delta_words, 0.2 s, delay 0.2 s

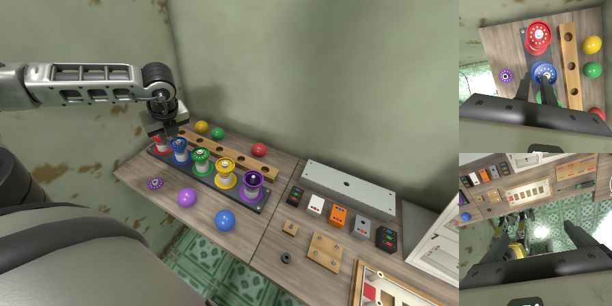R 378 106 -59, 0 100 0, 84 0 -55, 110. L -181 369 419, -18 95 26, 82 0 57, 21. Base. Head 33 46. Camera 1317, 0 72 70, 100 0 0

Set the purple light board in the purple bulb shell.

R right 0 L left 44 down 39 near 58 tipnear 11 tipright 8 open 10 E500500
